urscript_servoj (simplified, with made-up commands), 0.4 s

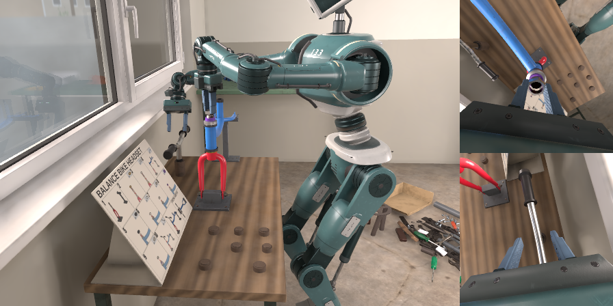R joints 77 49 -86 61 -68 71 -71, 578 -314 209, 10 45 -89, 97 -23 -1, 56. L joints 91 7 -78 80 91 -101 99, 458 -32 354, -2 -2 -100, -42 91 -1, 31. Torso joints 395. Base. Camera 562 1264 662, -12 -93 -34, -99 14 -2
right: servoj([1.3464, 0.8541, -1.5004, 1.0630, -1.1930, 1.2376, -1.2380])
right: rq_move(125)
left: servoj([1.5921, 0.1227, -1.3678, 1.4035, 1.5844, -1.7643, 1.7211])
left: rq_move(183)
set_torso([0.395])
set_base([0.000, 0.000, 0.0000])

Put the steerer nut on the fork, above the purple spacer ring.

left: servoj([1.5831, 0.1230, -1.3723, 1.4063, 1.5772, -1.7564, 1.7222])
left: rq_move(253)
